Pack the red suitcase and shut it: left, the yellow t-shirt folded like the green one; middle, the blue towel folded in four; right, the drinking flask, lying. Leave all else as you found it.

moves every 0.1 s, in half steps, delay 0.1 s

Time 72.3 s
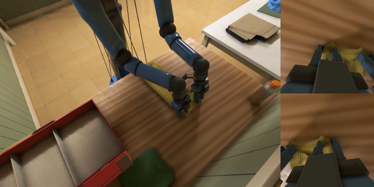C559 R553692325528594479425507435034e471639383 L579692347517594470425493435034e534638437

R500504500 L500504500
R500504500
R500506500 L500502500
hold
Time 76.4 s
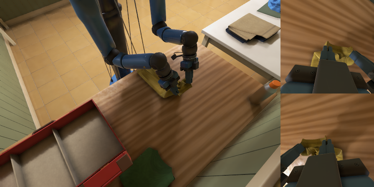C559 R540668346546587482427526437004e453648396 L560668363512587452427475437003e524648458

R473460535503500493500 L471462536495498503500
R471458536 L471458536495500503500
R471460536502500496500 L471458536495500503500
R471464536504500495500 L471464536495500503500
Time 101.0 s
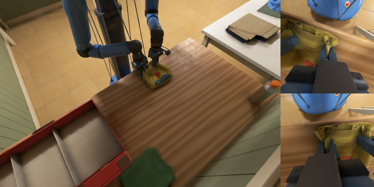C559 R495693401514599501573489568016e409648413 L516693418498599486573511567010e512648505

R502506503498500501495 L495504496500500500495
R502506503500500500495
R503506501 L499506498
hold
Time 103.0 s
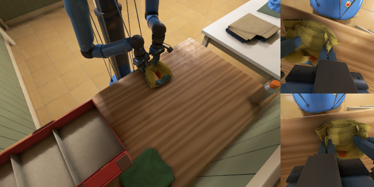C559 R498684399515599502573488567008e415650413 L518684414496599486573513567008e512649499

R515470483504500495500 L515468483495500503500
R515472483505500497500 L517472482497500502500
R514476486503500498500 L514478486498500504500
R511484488501500497500 L509484489
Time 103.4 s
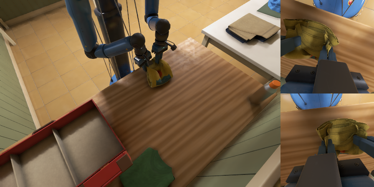C559 R502677396517598504573484567008e420650413 L521677410493598483573516567008e512650493

R506492494 L506492494
hold
hold
hold
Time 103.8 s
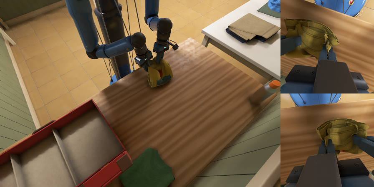C559 R503676394518598504572484567008e422651413 L522676409492598483572517567008e512651491

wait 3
R499498498 L500498500
R503490493501502494500 L506490494494498499500
R510480486499502488500 L511480488488496501500
R516470480497502485500 L518470483484496501500
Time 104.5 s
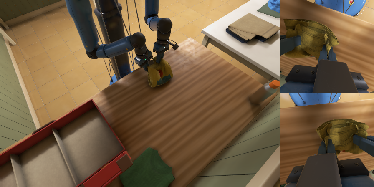C559 R503675394520598505572482567008e422651413 L523675409493598481572518567008e512651491

R520462472498504479500 L522460478479496502500
R522458468499504477500 L526456473477496501500
R521458470497504478500 L524458475478496500500
R516466477498504482500 L521466481483496499500
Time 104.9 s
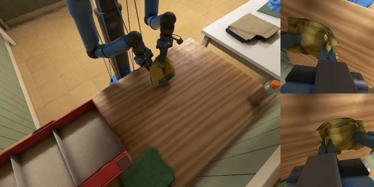C559 R508666387536593503570471565008e423651414 L528666403493593465570530565008e511651489

R511474483498504487500 L514476486487496499500
R506486491 L507488493493498500500
hold
hold
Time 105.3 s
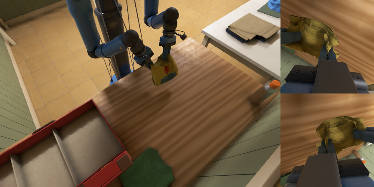C559 R510661384543590501569466564008e424651414 L531661401493590458568535564008e511651489

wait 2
R500498500 L500498500
R500490500e500490500 L501490502e500490500
R500478500e498478501 L501478502e498478501
R498468501e498466501 L500466500e499466503
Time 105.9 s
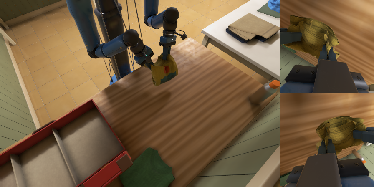C559 R510660384543590501569467564008e424650414 L531660401493590457568535564008e511650489

R498458501e500460500 L500458500e502460499
R500448500e505458497 L500450500e501458494
R500450500e505460497 L500450500e502460496
R499458498e500460500 L500458500e502460499
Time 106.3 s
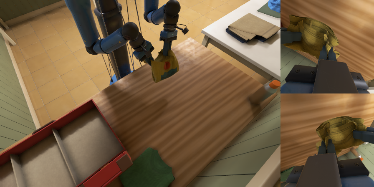C559 R510651384543590501569467564008e425642413 L531651401493590457568535564008e511642488

R499462498e498460501 L500462500e498460501
R500460500e498460501 L501460502e498460501
R498460501e500460500 L499458503e500460500
R498458501e500460500 L498458501e500460500
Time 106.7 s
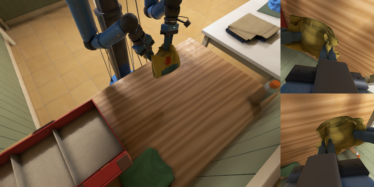C559 R510642384543590501569467564008e425633413 L531642401493590457568535564008e511633488

R500460500e500460500 L500460500e500460500
R500460500e500460500 L502460499e500460500
R500462500e498460501 L500462500e498460501
R500460500e498460501 L500462500e499460503
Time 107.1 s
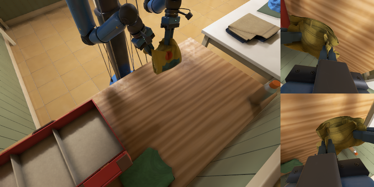C559 R510631384543590501569467564008e425622413 L531631401493590457568535564008e511622488

R498458501e500460500 L501460502e500460500
R498460501e500460500 L501460502e500460500
R500462500e498460501 L500460500e498460501
R499468498e495458503 L500468500e497458507
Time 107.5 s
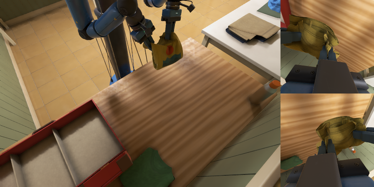C559 R510623384543590501569467564008e425615413 L531624401493590457568535564008e511615488

R499480498e492466506 L500480500e497466509
R500490500e495484503 L500490500e499484506
hold
R500498500
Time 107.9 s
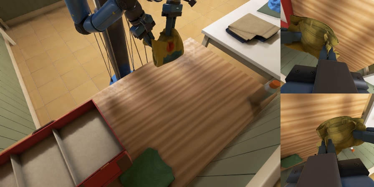C559 R510619384543590501569467564008e424608414 L531619401493590457568535564008e511608489

hold
hold
hold
hold
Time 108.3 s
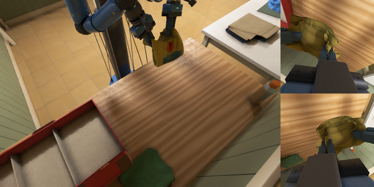C559 R510619384543590501569467564008e424608414 L531619401493590457568535564008e511608489

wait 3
B500499500
B500495500
B500490499
B500484499
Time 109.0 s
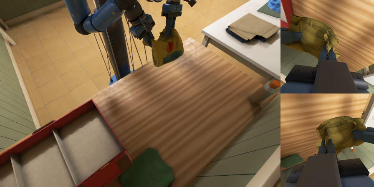C559 R509619384543590500569467564008e423608413 L530619400493590457568536564008e510608488

B499478499
B499473499
B499469498
B499465498
